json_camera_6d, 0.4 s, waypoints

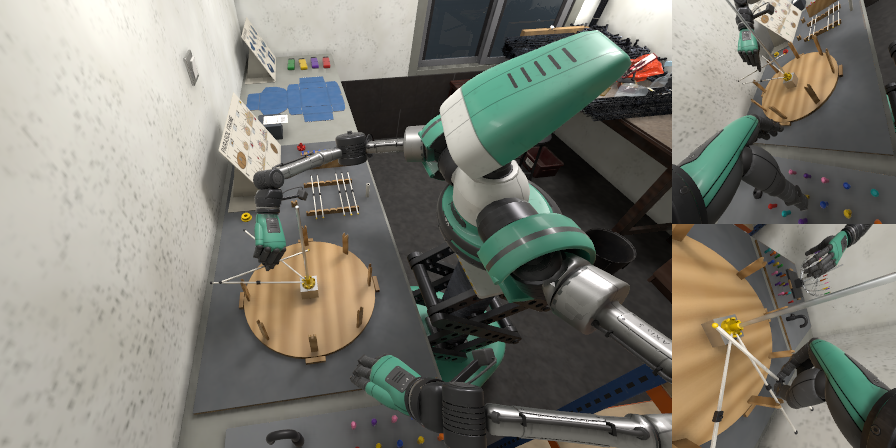R -183 106 832, -38 79 48, 47 62 -63, 0, tips 15 38 124, 17 56 126, 6 45 62, -10 43 56, -22 42 51. L 104 312 595, 2 69 72, 68 52 -52, 96, tips 15 12 123, 21 -106 124, 4 -106 125, -12 -107 122, -28 -104 102. Base. Camera 826, -2 -69 -73
{"right": {"position": [-0.183, 0.106, 0.832], "rotation": [0.797, 0.013, 0.604, 0.470, 0.615, -0.633], "gripper": 0.000, "thumb": [0.015, 0.038, 0.124], "index": [0.017, 0.056, 0.126], "middle": [0.006, 0.045, 0.062], "ring": [-0.010, 0.043, 0.056], "little": [-0.022, 0.042, 0.051]}, "left": {"position": [0.104, 0.312, 0.595], "rotation": [0.734, -0.501, 0.458, 0.679, 0.520, -0.518], "gripper": 0.096, "thumb": [0.015, 0.012, 0.123], "index": [0.021, -0.106, 0.124], "middle": [0.004, -0.106, 0.125], "ring": [-0.012, -0.107, 0.122], "little": [-0.028, -0.104, 0.102]}, "base": [0.000, 0.000, 0.000]}

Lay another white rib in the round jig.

{"right": {"position": [-0.169, 0.194, 0.778], "rotation": [0.576, -0.126, 0.807, 0.752, 0.467, -0.464], "gripper": 0.000, "thumb": [0.017, 0.046, 0.122], "index": [0.018, 0.047, 0.123], "middle": [0.006, 0.045, 0.062], "ring": [-0.011, 0.043, 0.056], "little": [-0.021, 0.041, 0.051]}, "left": {"position": [0.104, 0.312, 0.595], "rotation": [0.734, -0.502, 0.457, 0.679, 0.521, -0.518], "gripper": 0.096, "thumb": [0.015, 0.012, 0.123], "index": [0.021, -0.106, 0.124], "middle": [0.004, -0.106, 0.125], "ring": [-0.012, -0.107, 0.122], "little": [-0.028, -0.104, 0.102]}, "base": [0.000, 0.000, 0.000]}
